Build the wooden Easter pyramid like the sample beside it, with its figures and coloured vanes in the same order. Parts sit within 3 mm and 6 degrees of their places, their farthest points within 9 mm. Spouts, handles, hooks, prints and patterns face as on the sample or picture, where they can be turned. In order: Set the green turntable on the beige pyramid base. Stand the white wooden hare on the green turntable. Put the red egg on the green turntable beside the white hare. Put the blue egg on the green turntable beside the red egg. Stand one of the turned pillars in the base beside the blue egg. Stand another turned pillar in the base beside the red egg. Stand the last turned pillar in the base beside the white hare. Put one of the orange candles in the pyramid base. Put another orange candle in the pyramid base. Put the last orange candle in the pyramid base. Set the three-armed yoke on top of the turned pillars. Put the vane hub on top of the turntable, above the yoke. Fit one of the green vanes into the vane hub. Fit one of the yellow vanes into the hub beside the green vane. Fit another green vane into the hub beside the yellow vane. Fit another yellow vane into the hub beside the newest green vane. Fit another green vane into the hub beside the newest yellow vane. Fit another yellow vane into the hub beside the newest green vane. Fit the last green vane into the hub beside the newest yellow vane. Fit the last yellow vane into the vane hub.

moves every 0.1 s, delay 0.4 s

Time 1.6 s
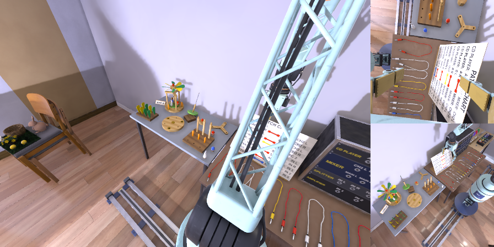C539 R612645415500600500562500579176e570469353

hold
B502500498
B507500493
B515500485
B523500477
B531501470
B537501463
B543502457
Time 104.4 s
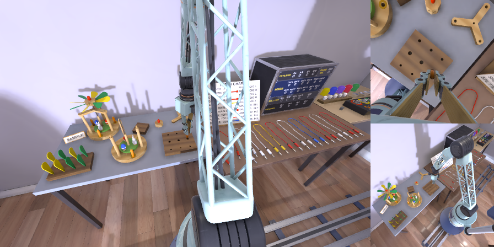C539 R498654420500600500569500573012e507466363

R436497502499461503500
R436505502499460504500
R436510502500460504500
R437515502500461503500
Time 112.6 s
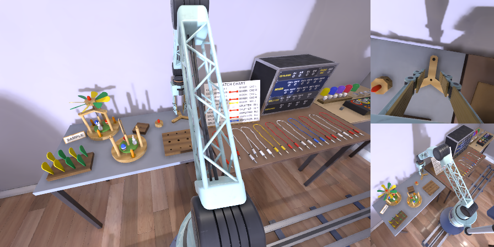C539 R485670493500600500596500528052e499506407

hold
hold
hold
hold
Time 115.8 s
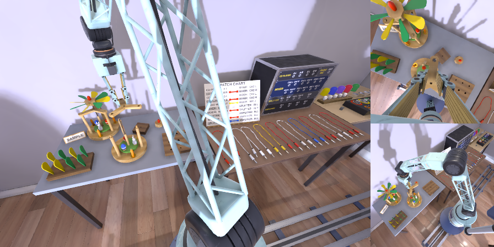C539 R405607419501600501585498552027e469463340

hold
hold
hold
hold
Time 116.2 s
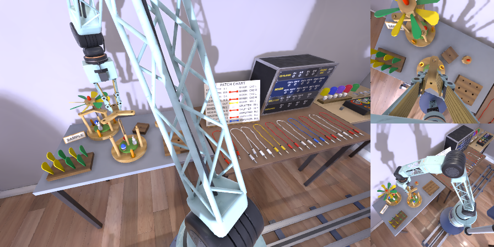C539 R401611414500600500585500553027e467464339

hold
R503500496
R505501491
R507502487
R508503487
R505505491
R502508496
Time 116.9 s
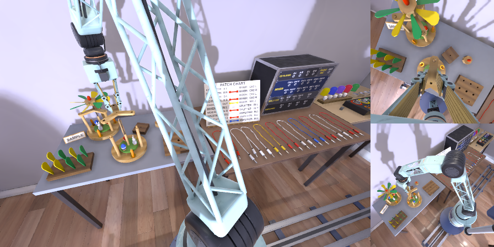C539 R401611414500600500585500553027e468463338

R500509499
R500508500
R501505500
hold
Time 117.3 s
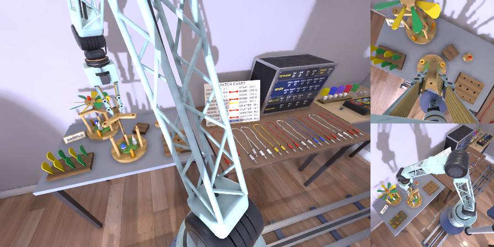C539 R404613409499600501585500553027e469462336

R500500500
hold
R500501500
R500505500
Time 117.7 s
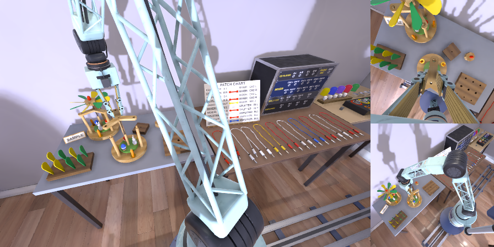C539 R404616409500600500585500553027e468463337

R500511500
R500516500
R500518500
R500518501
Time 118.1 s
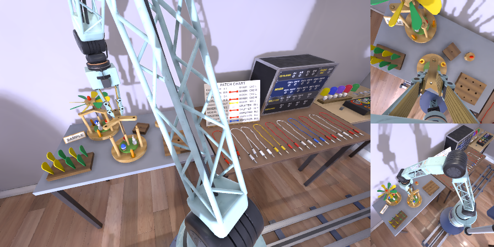C539 R404616409500600500585500553027e468463338

R500518500
R500516500
R500514499501500501500
R501512499502500501500
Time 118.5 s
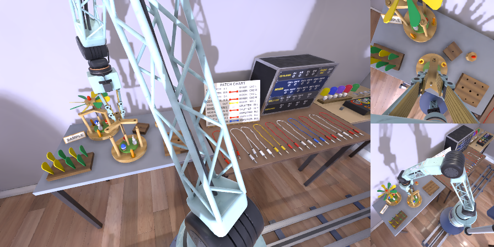C539 R404623409500600500585500553027e465465341

R501512500503500501500
R500514500
R501514499
R501513499499501500500
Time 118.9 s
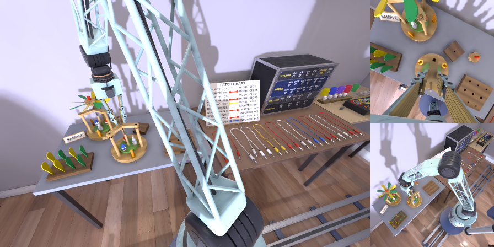C539 R404629409500600500585500553027e463467343

R501513499
R500515500
R500516500
hold
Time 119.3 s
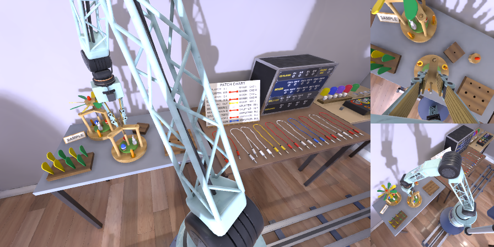C539 R404632409497600505585500553027e463466342

hold
hold
hold
hold
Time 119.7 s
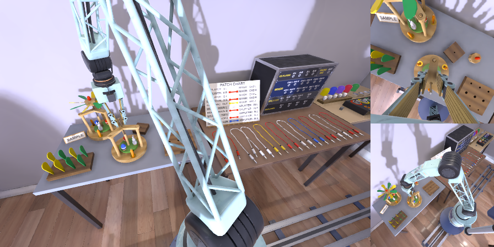C539 R404632409498600504585500553027e463467343

R501512500499500500500
R501508500
R501504500500500500500
R500500500500500500529
hold
R500499500
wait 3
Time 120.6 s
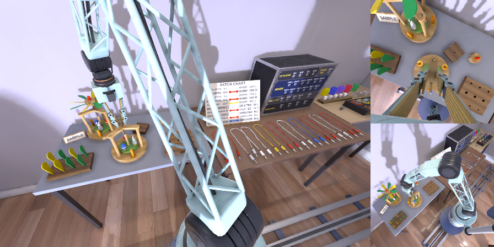C539 R404632409498600504585500553027e464466342

hold
hold
R500498500500500500527
R501493501
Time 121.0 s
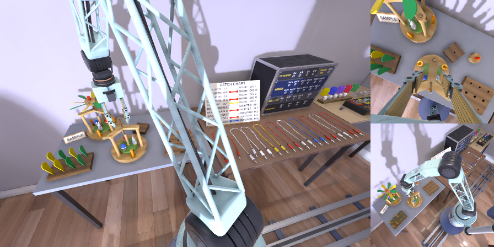C539 R404631409498600504585500553057e464466342

R504483506500501500500
R508476513500503501500
R517479527501509502500
R526489539502515503500
R533503547503521503500
R536515548503525504500
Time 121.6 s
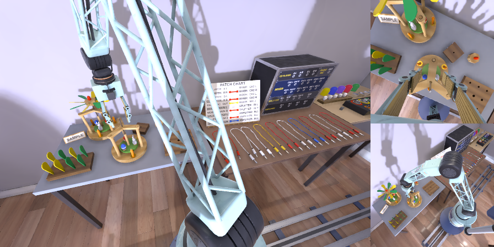C539 R405627411498600504586500552084e467464340

R536526546501526503500
R536532544500527502500
R534536542499527500500
R534539539497527499500
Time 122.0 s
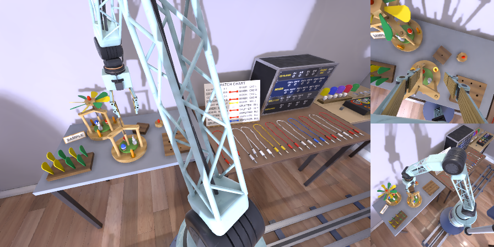C539 R416624427494600507595503530084e474465348

R533542537496526497500
R532544534495525496500
R528543531497519496500
R524539526499512497500
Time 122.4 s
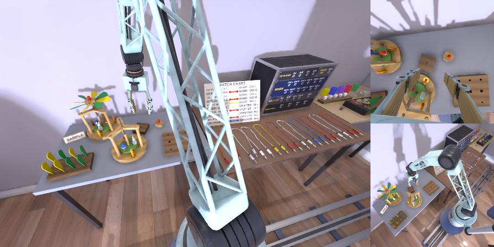C539 R430637445494600506599506492084e476474365

R515526517501506498500
R508515509501502499500
R503505503
hold
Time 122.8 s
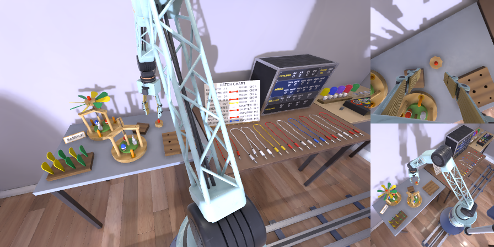C539 R443654459499600499592501462084e477488383

hold
R499500500
hold
hold
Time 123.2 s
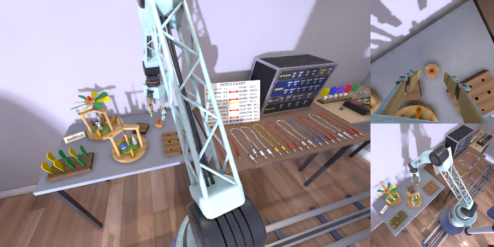C539 R446659463500600499591500458084e477491386

hold
R500508500
R500517500
R499528500
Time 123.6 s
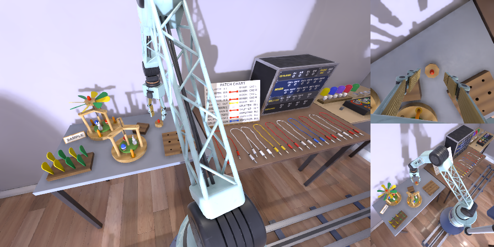C539 R446659463500600500591500459084e477491386

R499532500
R499530500
R500521501501500500466
R500511500
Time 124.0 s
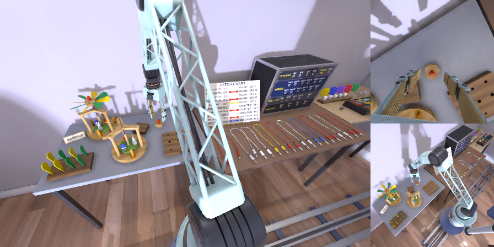C539 R446666463500600499591500459083e475494389

hold
hold
hold
hold
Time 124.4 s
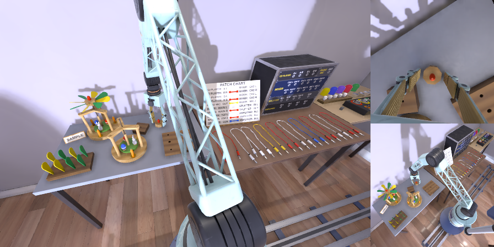C539 R445675463500600500591500459078e473499394

R500498500
R500493499
R497479495500499501500
R493465490500497501500
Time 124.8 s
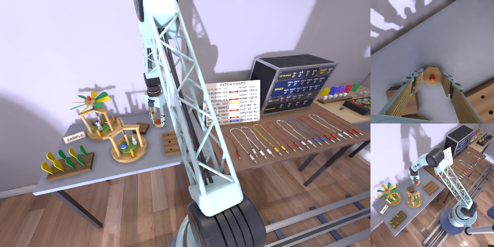C539 R445675463500600500591500459059e473499394

R488454480499490501500
R483450473499481501500
R481447467499474501500
R480447466498470502500
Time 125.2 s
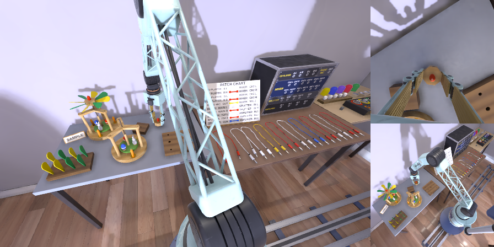C539 R444668461499600501592501460058e474494389

R480448465498469502500
R480448464498468501500
R480448463499468501500
R480450462499468500500
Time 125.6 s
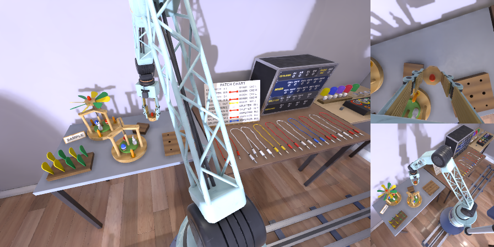C539 R437646448497600501600503493058e476479371

R479451460499468499500
R476454459499469498500
R472461457499470498500
R468470455499472498500
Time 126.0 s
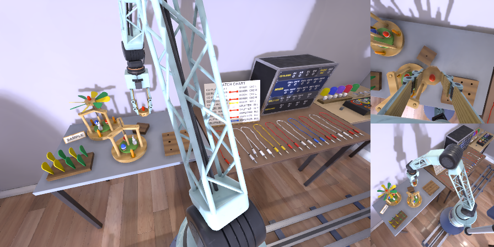C539 R429625433496600500592503538058e478466352

R466485456499480498500
R467499461499489499500
R475508474498495500500
R486507486
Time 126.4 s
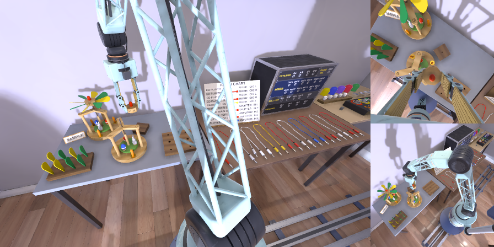C539 R418608415499600501568500573058e478459335

R495505496
hold
R500500501500500501500
hold
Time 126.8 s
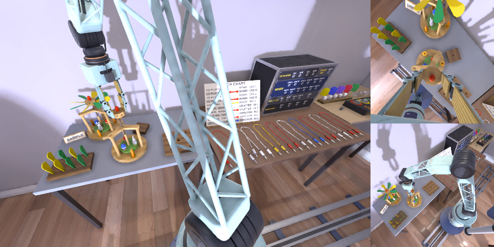C539 R408608404501600501560498580058e474458330

hold
hold
hold
R499505500
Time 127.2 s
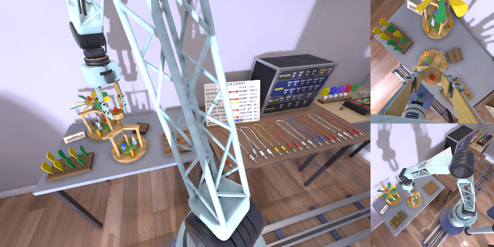C539 R408609403500600500560500580058e474458331

R499510500
R499513500
R500512500
R500512501
R500513500
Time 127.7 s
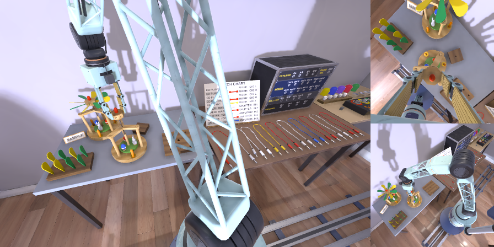C539 R407611403500600500560500580058e473459331

R500512500
R500511500
R500508500
R500510500
